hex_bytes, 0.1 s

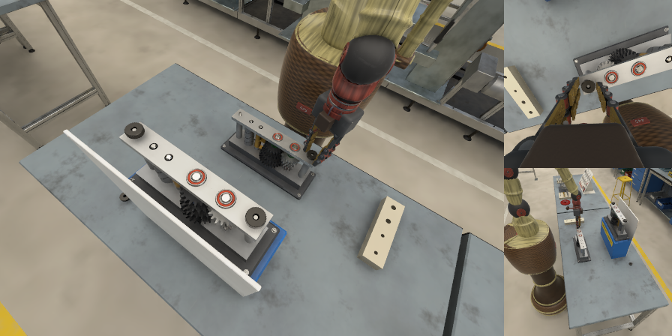R 212 495 355, 0 100 0, -62 0 78, 36. Base. Camera 675, 7 86 51, 100 -8 0

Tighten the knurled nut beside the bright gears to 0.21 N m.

8018008097FA80E523B9C800800800
